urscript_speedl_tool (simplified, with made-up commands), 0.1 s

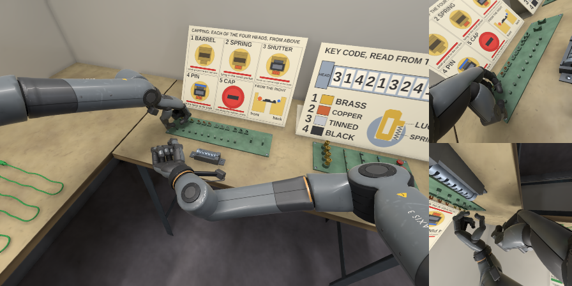R -142 404 415, -29 -46 84, -59 78 22, 0, tips 38 63 102, 25 42 64, 6 40 65, -13 37 59. L -134 478 552, 1 100 0, -74 0 -67, 5, tips 17 -31 107, 25 -62 109, 6 -43 75, -13 -40 67. Base. Head 6 46. Camera 1322, 0 72 69, 100 0 0

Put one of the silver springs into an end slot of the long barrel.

right: speedl(in_tool([0.000, 0.000, 0.000, 0.00, 0.00, 0.00]), a=5)
right: rq_move(255)
right: set_thumb([0.000, 0.000, 0.000])
right: set_index([0.000, 0.000, 0.000])
right: set_middle([0.000, 0.000, 0.000])
right: set_ring([0.000, 0.000, 0.000])
left: speedl(in_tool([-0.001, -0.001, 0.024, 0.00, 0.00, 0.00]), a=5)
left: rq_move(241)
left: set_thumb([0.000, 0.000, 0.000])
left: set_index([0.000, 0.000, 0.000])
left: set_middle([0.000, 0.000, 0.000])
left: set_ring([0.000, 0.000, 0.000])
set_base([0.000, 0.000, 0.00])
set_head([0.00, 0.00])
